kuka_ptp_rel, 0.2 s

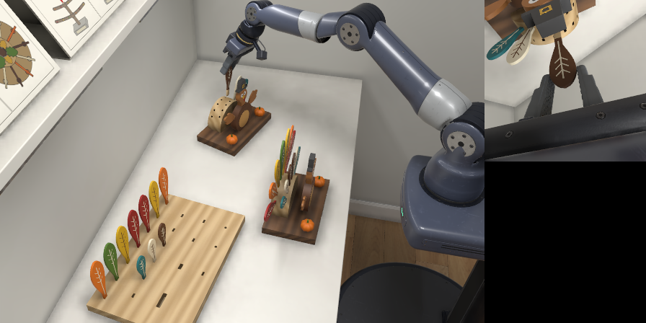R joints 30 71 27 15 60 -13, 735 -334 229, 45 0 -89, 33 93 17, 33. Torso joints 577. Base. Camera 383 1001 1096, 16 -72 -68, -98 -22 0

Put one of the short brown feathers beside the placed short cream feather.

PTP_REL {A1 1.18, A2 1.52, A3 -0.64, A4 1.15, A5 -0.53, A6 -1.18}
GRIP(21.9)
